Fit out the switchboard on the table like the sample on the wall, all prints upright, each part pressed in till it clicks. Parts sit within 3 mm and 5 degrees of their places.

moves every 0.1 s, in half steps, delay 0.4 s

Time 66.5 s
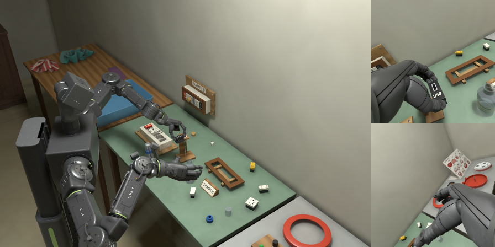C534 R492749540548537579583509445081t513490603i518589604m503590605r489590602l476588586e419760457 L477801659525593473415507447039t512488604i519435605m505436605r491464547l482465543e388750707

L436540609502496500500
L446564592
L457584572500498500500
L470590547
L482582526
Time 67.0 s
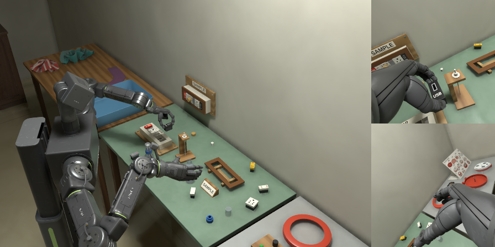C534 R492749540548537579583509445081t513490603i518589604m503590605r489590602l476588586e419761457 L460802688526593474417507444039t512488604i519435605m505436605r491464547l482465543e354759706

L491562511
L494542503
L496526500
L498514498
hold
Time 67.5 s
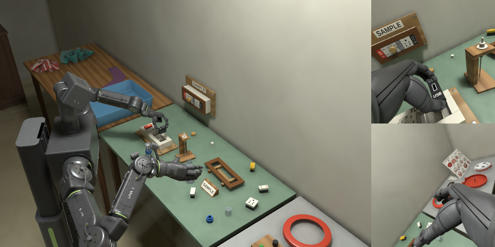C534 R492749541548537579583509445081t513490603i518589604m503590605r489590602l476588586e419761457 L453818701526593474418507443039t512488604i519435605m505436605r491464547l482465543e350760704

hold
hold
hold
hold
L500500498
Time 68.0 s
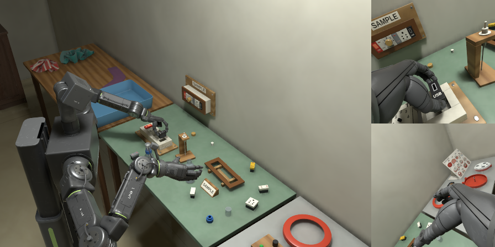C534 R492749541548537579583509445081t513490603i518589604m503590605r489590602l476588586e419761457 L453825702526593474418507443039t512488604i519435605m505436605r491464547l482465543e352760705

hold
L500498498
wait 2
L498498498
hold
L498504498502500502500
L500510498504504504500
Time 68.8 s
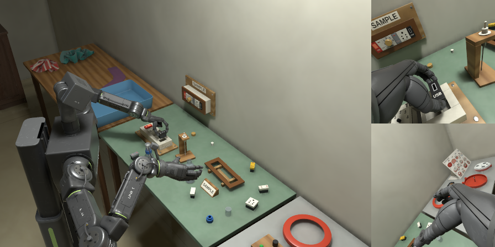C534 R492749541548537579583509445081t513490603i518589604m503590605r489590602l476588586e419761457 L453825701526593474418507443039t512488604i519435605m505436605r491464547l482465543e352760705

L500516498507504505500
L500520498
L500522498e521492506
L498522498e516492504
L498520498e516492504
L498518500e515492505
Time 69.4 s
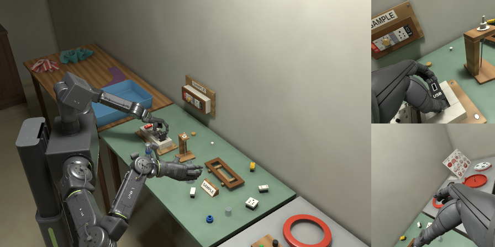C534 R492749541548537579583509445081t513490603i518589604m503590605r489590602l476588586e419761457 L453828701523594476417506445039t512488604i519435605m505436605r491464547l482465543e354760706

L500518500
L498520500
L498518500
L498514502
Lt499476495i500511498m500509498r500499500
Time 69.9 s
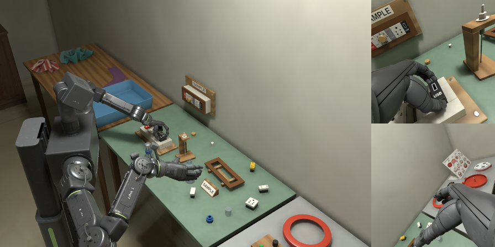C534 R492749540548537579583509445081t513490603i518589604m503590605r489590602l476588586e419761457 L453832701523594476417507445039t514488605i519436605m505436605r491464547l482465543e357758706

hold
hold
Lt499482497i499509499m500507499
L498506502t499494500i499503500m500503500
L498504502t500501500i500499500m500499500
Lt500501500i500499500
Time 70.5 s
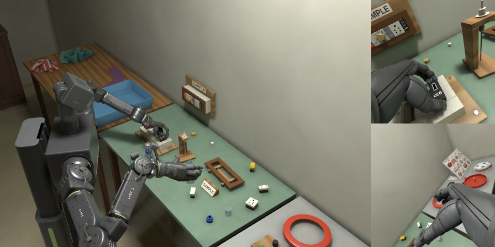C534 R492749540548537579583509445081t513490603i518589604m503590605r489590602l476588586e419761457 L453833701523594476417507445040t514489605i520435605m506436605r492464547l482465543e358758707

L498500500t500501500i500498500m500498500
Lt500502500i500497500m500498500
L498494498t499504500i500494500m500494500r500501501l500501501
L498492498r500502503l500500502
L498482496504498500500t499502500m500496500r500502505l500501503
L497472492510496501500t499496500i500504500m500503500r500501507l501502506
L497470492510494501500t499490500i500510500m500510500r500501506
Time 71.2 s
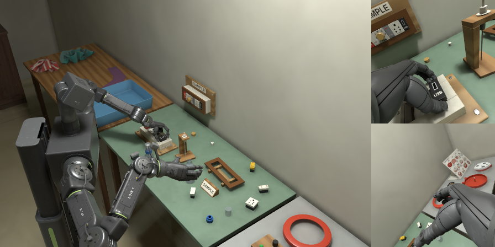C534 R492749541548537579583509445081t513490603i518589604m503590605r489590602l476588586e419761457 L453834701523594476417506445046t514492605i520432605m506433605r492464547l482465543e358758707

L497476492508496501500t499488500i500512500m500512500
L497486494506498499500t500489500i500511500m500511500
L498496498t500491500i500505500m500504500
Lt500496500i500504500m500503500
L498502500t500500499i500501500m500501500
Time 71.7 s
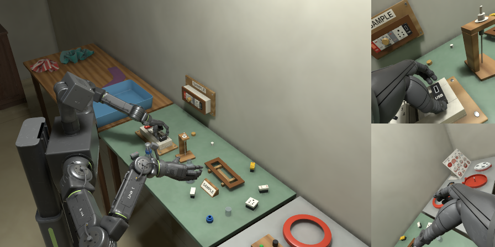C534 R492749540548537579583509445081t513490603i518589604m503590605r489590602l476588586e419761457 L453829700523596482418509443036t513486605i520437605m506438605r492466555l482467549e356758706

L498502498t500494498i499505499m500504499r500500499
L498504498t500498500i500501500m500501500r500499500
L500508498t500493499i499503499m500502499r500500499
L500516500t501487496i499506498m499506498r500500498l500500498
L500522500t500502501i500498501m500499501r500500501l500500501
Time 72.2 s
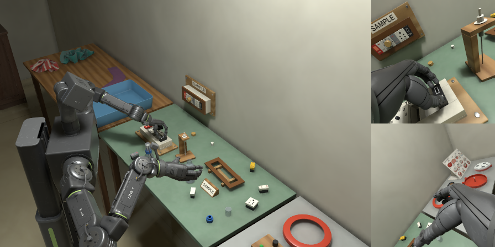C534 R492749541548537579583509445081t513490603i518589604m503590605r489590602l476588586e419761457 L453829700523596484419510443022t513479604i520444605m506444605r492467556l482467550e356758706

L498528500i501496501m500498502r500500501l500500501
L498528500t498512503m500495503
L498532502498500502500t498514503
Lt497516504m500494504
Lt498516503
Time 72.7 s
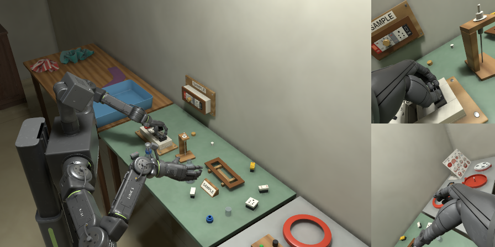C534 R492748540548537579583509445081t513490603i518589604m503590605r489590602l476588586e419761457 L453830700524596484418511443008t514468602i519447605m505447603r492466555l482467549e357758706

Lt497517503m500492504
Lt497518503
Lt497520503m500491504
L500518502t497524503i500497500m500486504
L503502506t497532502i500492500m500479504
L513482511498496502500t497536501i500492500m500476503
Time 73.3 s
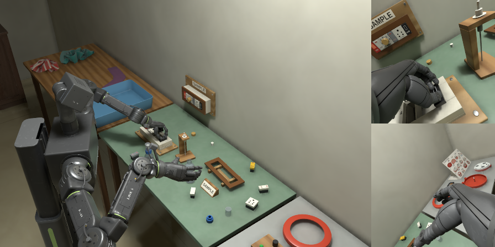C534 R492749540548537579583509445081t513490603i518589604m503590605r489590602l476588586e419761457 L453832700524596484418511443012t514471602i520444605m505448603r492466556l482467550e359758707

L537468529496488500500t497536499m500480501
L564458544492478499500t498521497m500501499
L588464558492472499500t501491500m500509499
L601478567490468499500t502481501m500510499
L609494572490466499500t502482501
L609504572490466499500m500502499
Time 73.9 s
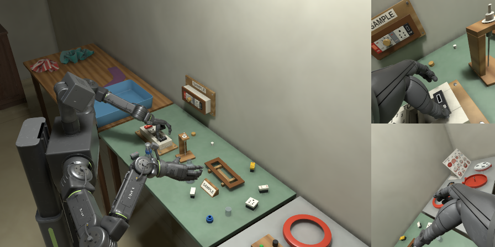C534 R492749541548537579583509445081t513490603i518589604m503590605r489590602l476588586e419761457 L458829703523596483421509439063t511505604i520435605m505424607r492466556l482467550e360758707

L603512569492468499500
L594518561494470499500
L575526549496476498500t500499500
L556532535498484498500
L532530521
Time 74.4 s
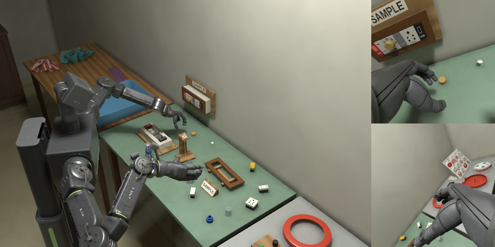C534 R492749541548537579583509445081t513490603i518589604m503590605r489590602l476588586e419761457 L481826719528594481438502422040t513488604i520435605m505434605r492466556l482467550e382756708

L513524511
L502514504
hold
hold
hold
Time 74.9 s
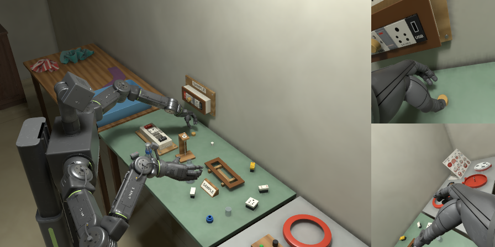C534 R492749541548537579583509445081t513490603i518589604m503590605r489590602l476588586e419761457 L496833728531593482449500414039t513487604i520435605m505435605r492466556l482467550e403759702

L498512498
L498526498500498500500
L498540498
L498546500t500498500i500502500m500502500
L496542500t500496500i499502500r500500499
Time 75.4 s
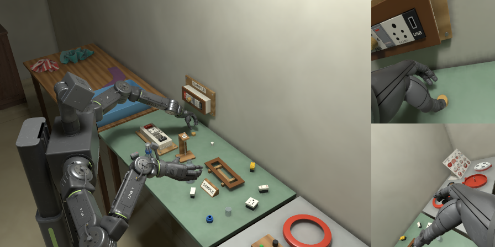C534 R492749540548537579583509445081t513490603i518589604m503590605r489590602l476588586e419761457 L496834728531593482449500414039t513487604i520435605m505435605r492466556l482467550e403760702

L496532498t500498500i500502500r499500500
L498522498t500496500i500505500m500504500r499500500
L498516498t500496500m500504500r500500501
L498510498t500496500i500505500m500504500r501500500
L498506498t500496500i500505500m500504500
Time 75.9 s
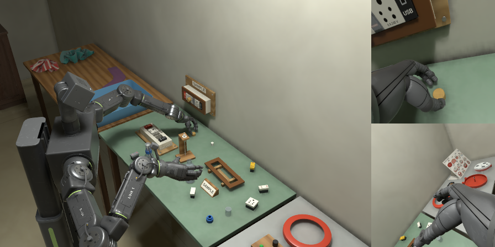C534 R492749541548537579583509445081t513490603i518589604m503590605r489590602l476588586e419761457 L496844728531593482450500413035t513484604i520437605m505436605r492466555l482467550e407765699

Lt500496500i500505500m500504500
Lt500496500i500505500m500504500
Lt499500500i500501500m500504500
Lt500501500m500504500
Lm500502500
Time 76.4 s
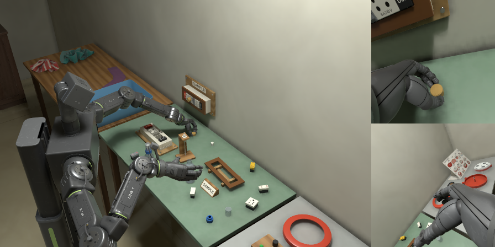C534 R492749541548537579583509445081t513490603i518589604m503590605r489590602l476588586e419761457 L495846728531593482450500413023t513479605i520444605m505442605r492466556l482467550e408767699

Lt501493498i499504499
Lt501487497i499506499m500502499r500500498l500500498
Lt501485496i499507498m500504498l501500498
Li499507498r500500497
Lt501488497i499508498m500505498l501500498
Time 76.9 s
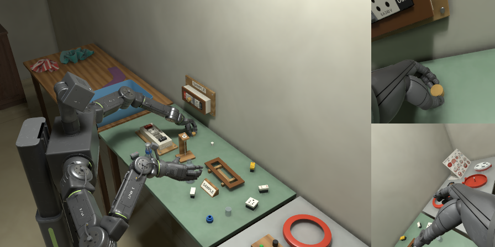C534 R492749540548537579583509445081t513490603i518589604m503590605r489590602l476588586e419761457 L495846728531593482450500413022t513480605i520445605m505445605r492466556l482467550e408766699

Lr500500498
Lr500500498l500500498
hold
L498496498r499500498l500500498
L494480499e494482505
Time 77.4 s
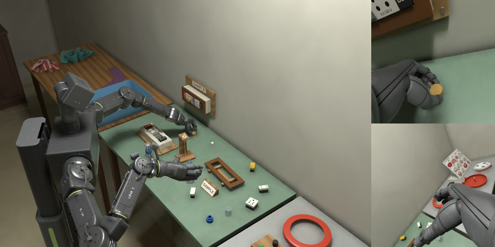C534 R492749541548537579583509445081t513490603i518589604m503590605r489590602l476588586e419761457 L495846728531593482450500413019t513477604i520446606m505445605r492466553l483467548e408767699

L484462498r500500498l500500498
L457446494
L429440491
L403442489r500499499l500499499
L388450487
L382458485
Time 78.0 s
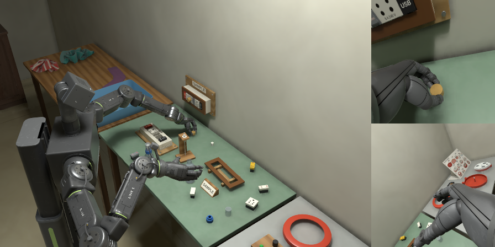C534 R492749541548537579583509445081t513490603i518589604m503590605r489590602l476588586e419761457 L495843728531593482450500413019t513478604i520446606m505445605r492467550l482467545e406764700

L380466483
L378470484r499499499l500499499
L378474486
L384476487e382496481
L394480488e391498476
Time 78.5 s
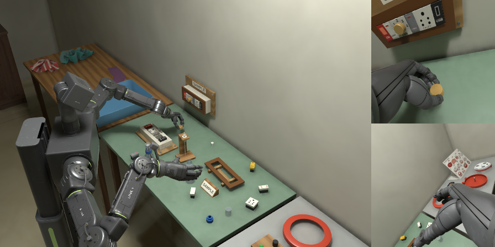C534 R492749541548537579583509445081t513490603i518589604m503590605r489590602l476588586e419761457 L472831726531593483450501413019t513478604i520446606m505445605r492466548l482466543e375757708

L412488488e409502475
L431494491e434500478
L453502494
L472506497
hold
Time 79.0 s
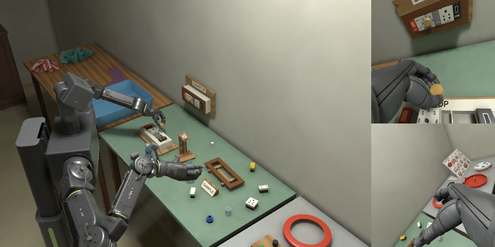C534 R492749541548537579583509445081t513490603i518589604m503590605r489590602l476588586e419761457 L448826723531593483450501413019t513478604i520446606m505445605r491465547l482465543e353756706

hold
hold
hold
L496504498498500498500
L496510498
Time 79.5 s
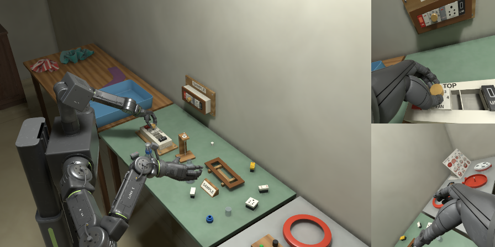C534 R492749541548537579583509445081t513490603i518589604m503590605r489590602l476588586e419761457 L438826722531593482450500413019t513478604i520446606m505445605r491465547l482465543e344756702

L496512498
L498512498
L498512498
L498510498
hold
hold
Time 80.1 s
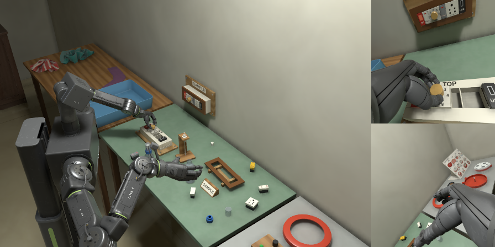C534 R492749541548537579583509445081t513490603i518589604m503590605r489590602l476588586e419761457 L438828722532593481450500413019t513478604i520446606m505445605r491465547l482465543e344756702

Lt503488497i498508497r500499499
hold
hold
L500500498t501494499i500504499m500502499
Lt499500500i501500500m500499500r500501500
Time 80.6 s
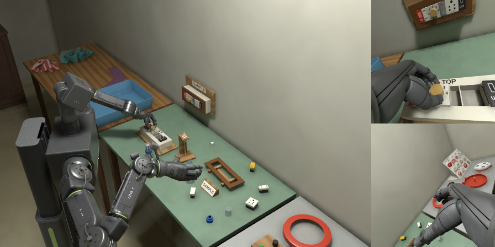C534 R492749541548537579583509445081t513490603i518589604m503590605r489590602l476588586e419761457 L438830722532593481450500413019t513478604i520446606m505445605r491465547l482465543e344756703

L500502498t499501500i500499500
Lt499501500i500498500m500498500
L498502500t500502500i500498500m500498500
Lt500503500i500497500m500497500
L498502498t500508500i500491500m500492500r500500503l500501502
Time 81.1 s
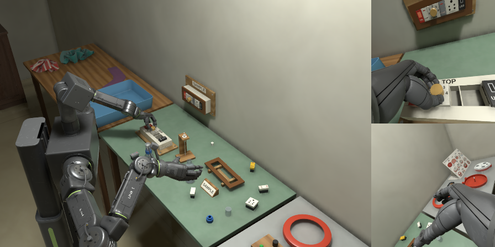C534 R492749541548537579583509445081t513490603i518589604m503590605r489590602l476588586e419761457 L438830722532593481450500413021t513479605i521445605m505445605r491465547l482465542e345756703

L498498498t500506500r500501503l500501504
L498480498504500498500r500501506
L498462500508500497500l501501505
L503458506514500497500i499500500
L507466513518500496500r500500502l501501503
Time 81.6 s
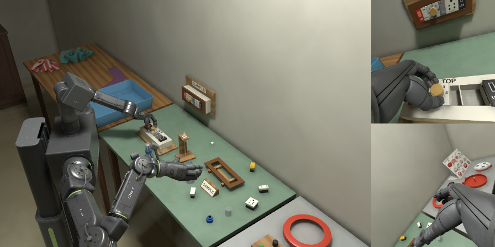C534 R492749541548537579583509445081t513490603i518589604m503590605r489590602l476588586e419761457 L438831722532593481450500413033t513484605i521438606m505439605r492465548l482466543e345757703

L514484521522500494500r500500502
L516498525522500494500l500500501
L512510519516500494500
L505514510
L500518502
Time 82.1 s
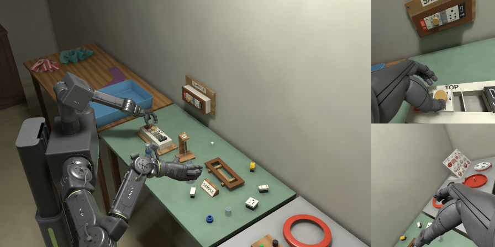C534 R492749540548537579583509445081t513490603i518589604m503590605r489590602l476588586e419761457 L439825723533594488450507414039t513487604i520435605m505435605r492466554l482467549e343756702

L498520500
L498522500
L500524502
hold
Lt499503501
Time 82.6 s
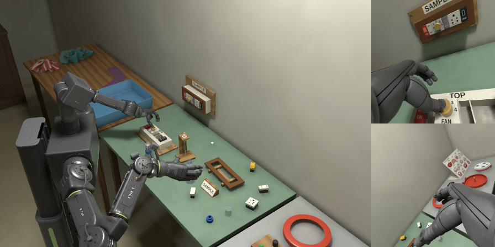C534 R492748540548537579583509445081t513490603i518589604m503590605r489590602l476588586e419761457 L441826727536593498450517415038t513486604i520435605m505435605r492466555l482467550e345758703

L505520506502498500500t498505502
hold
Lt498506502
L505518506t498509501i500497500m500497500
L499500508t498517500i500492500m500491500
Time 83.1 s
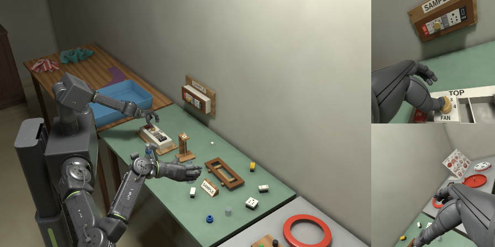C534 R491748540548537579583509445081t513490603i518589604m503590605r489590602l476588586e419761457 L441827727536593497450517415036t514484604i520435605m505435605r492466555l482467550e346758703

L491478515502500502500t498520500i500491500
L470448527509504507500t497521499
L445420537515510515500t498511499e444470477
Re500500500 L424408545522516522500t500497500e439458470
L417410552525518526500t501493501e443450467
L413418559525520530500t501493501e453444468
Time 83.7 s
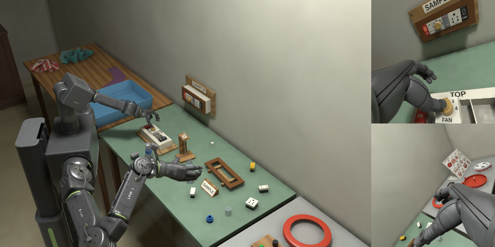C534 R492749540548537579583509445081t513490603i518589604m503590605r489590602l476588586e419761457 L441826728536593497450516415052t513493605i520428606m505428605r492466555l482467550e345758703

L412426563525518530500t501496500e457438466
L410428565525518530500e463436465
L408430563525518530500
L411432559523518528500
L417438554523518526500
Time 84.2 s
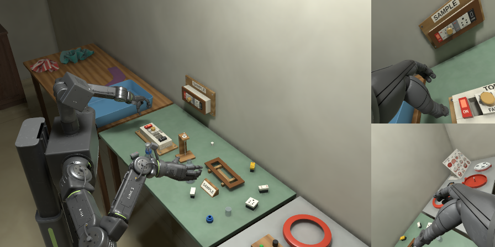C534 R492748540548537579583509445081t513490603i518589604m503590605r489590602l476588586e419761457 L425808739520598509438520424059t512498605i520426605m505426605r492466555l482467550e332748696

L432448547518514522500
L445460537516512519500
L462472526511508513500
L475484514
L487492507
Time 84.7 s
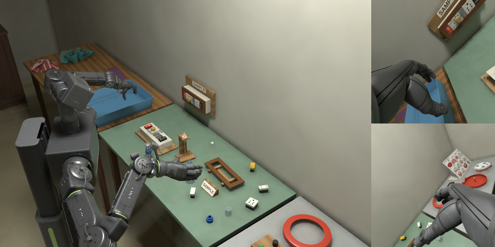C534 R492749541548537579583509445081t513490603i518589604m503590605r489590602l476588586e419761457 L404793754501597525424517437057t512496605i520426605m505426605r492466555l482467550e326734689

hold
hold
hold
hold
hold
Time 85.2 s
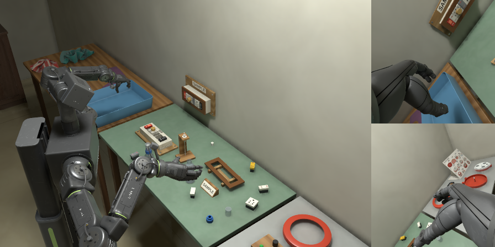C534 R492749541548537579583509445081t513490603i518589604m503590605r489590602l476588586e419761457 L396787760494594533419515443057t512496605i520426605m505426605r492466555l482467550e325729686

B502498499
B507490496
B515480492
B523470489
L509492489502500502500 B529462485
B533455483
B536451481
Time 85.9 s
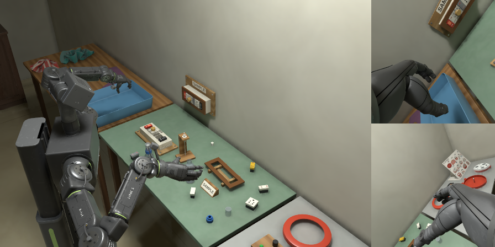C534 R494748537550537579583508444081t513490603i518589604m503590605r489590602l476588586e421761453 L401787757495594533419515443057t512496605i520426605m505426605r492466555l482467550e330729683

L498500500 B537450481
B536451481
B534454482
B530459484
B525466487
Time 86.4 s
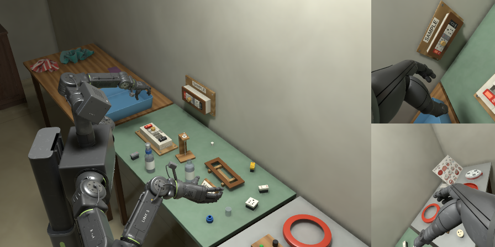C534 R511749508554537576579509439081t513490603i518589604m503590605r489590602l476588586e431761433 L431786733496594534416515448057t512496605i520426605m505426605r492466555l482467550e351729667

B519475490
B511485494
hold
hold
hold
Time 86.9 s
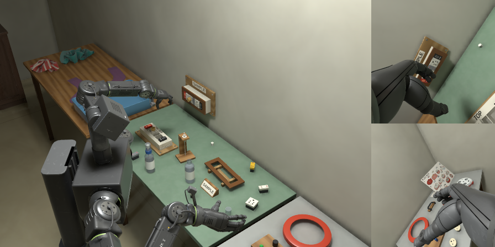C534 R527749476558537572575509435081t513490603i518589604m503590605r489590602l476588586e443761405 L461786707498594534412515454057t512496605i520426605m505426605r492466555l482467550e380729644

hold
hold
hold
hold
hold
